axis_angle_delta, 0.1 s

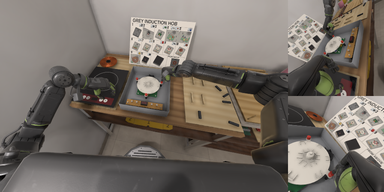R 572 -103 69, 5 14 -99, 92 38 10, 0, tips 21 44 80, 17 51 125, 6 44 74, -10 41 66, -22 39 59. L 398 223 108, 4 -1 -100, -59 81 -3, 37, tips 15 -21 124, 23 -73 125, 7 -72 125, -10 -40 66, -22 -39 60. Base. Head 3 55. Camera 94 4 550, 57 3 -82, 5 -100 0

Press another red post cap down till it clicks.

right position: 0.1 0.0 -0.1; rotation: -0.59 0.74 -0.33 0.1; thumb: 0.0 0.1 0.0; index: 0.0 -0.2 0.0; middle: 0.0 0.0 0.0; ring: 0.0 0.0 0.1; little: 0.1 0.0 0.0
left position: 0.1 0.0 -0.1; gripper: 3.7; thumb: 0.0 0.0 0.0; index: 0.0 -0.1 0.0; middle: 0.0 0.0 0.0; ring: 0.0 0.0 0.0; little: 0.0 0.0 0.0
base: 0.0 0.0 0.0
